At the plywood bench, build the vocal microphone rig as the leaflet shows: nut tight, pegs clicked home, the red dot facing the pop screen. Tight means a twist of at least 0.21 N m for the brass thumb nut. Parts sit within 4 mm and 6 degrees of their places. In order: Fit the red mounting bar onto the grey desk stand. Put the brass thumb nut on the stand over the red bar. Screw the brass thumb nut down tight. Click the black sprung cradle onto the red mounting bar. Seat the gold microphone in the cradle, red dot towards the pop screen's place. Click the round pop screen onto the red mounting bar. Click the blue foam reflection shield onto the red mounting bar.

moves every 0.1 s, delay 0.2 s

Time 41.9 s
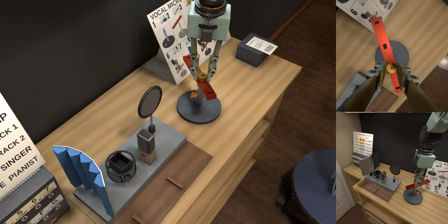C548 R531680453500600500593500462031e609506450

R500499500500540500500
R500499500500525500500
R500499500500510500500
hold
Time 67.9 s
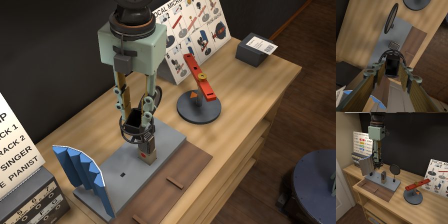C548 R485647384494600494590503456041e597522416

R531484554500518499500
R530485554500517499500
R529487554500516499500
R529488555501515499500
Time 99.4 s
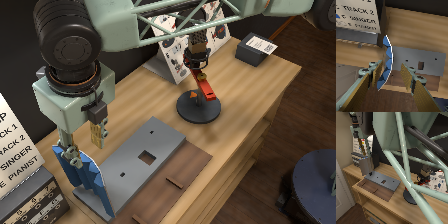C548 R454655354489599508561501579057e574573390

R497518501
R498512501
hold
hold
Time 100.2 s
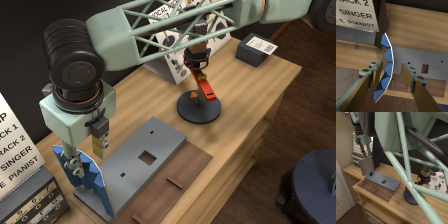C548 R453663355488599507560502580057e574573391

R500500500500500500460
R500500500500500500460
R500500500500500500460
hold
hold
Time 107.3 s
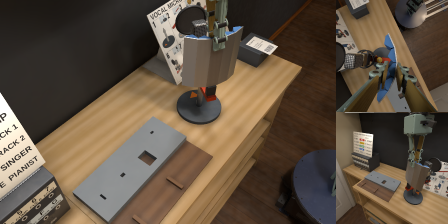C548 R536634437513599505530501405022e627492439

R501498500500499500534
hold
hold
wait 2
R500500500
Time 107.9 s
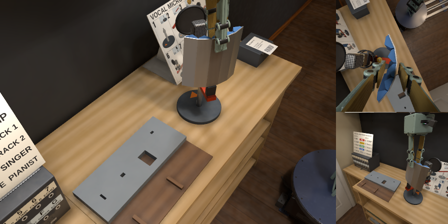C548 R536633437513599505531501405055e628492439

R499494500
R497483500
R500469498500500501504
R505457495500498501500
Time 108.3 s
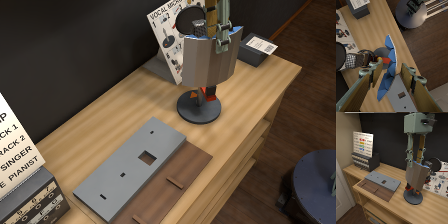C548 R536631437513599505531501405056e628491439

R520458492499495503516
R537469490497492504500
R550480489496490505514
R552483489496490506500
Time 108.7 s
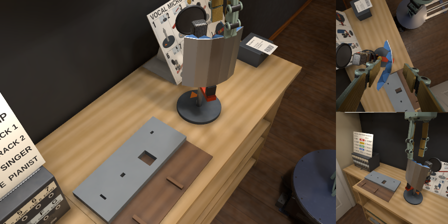C548 R543615434509600504537501407073e643482439

R546486490497491505507
R535489493498493503500
R520495495498496500500
R508498498
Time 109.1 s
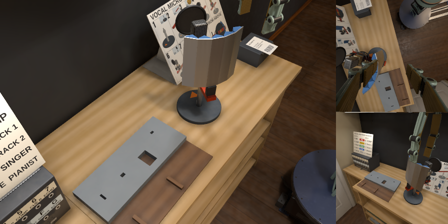C548 R562610430499600501548502413089e667472440

R502500500499500498500
hold
hold
hold
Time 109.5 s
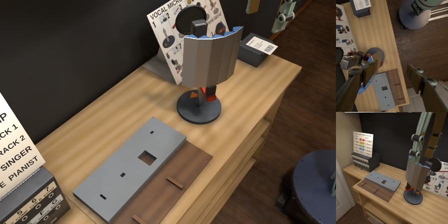C548 R564609430500600500550500413089e669472440

hold
hold
hold
hold
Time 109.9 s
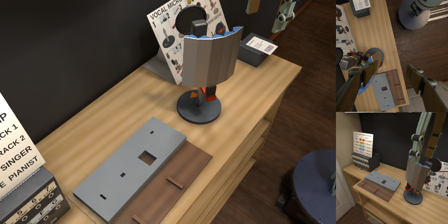C548 R564609430500600500549500413089e669472440

hold
hold
hold
hold
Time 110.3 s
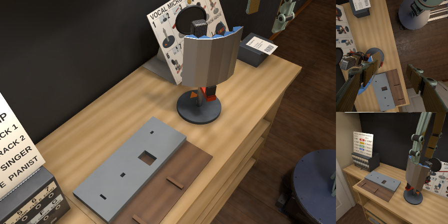C548 R564609430500600500549500413089e669472440

hold
hold
hold
hold
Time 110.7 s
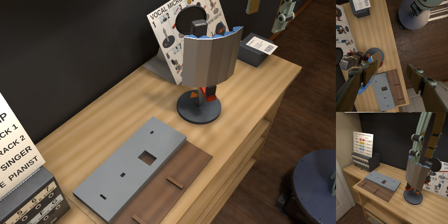C548 R564609430500600500549500413089e669472440

done
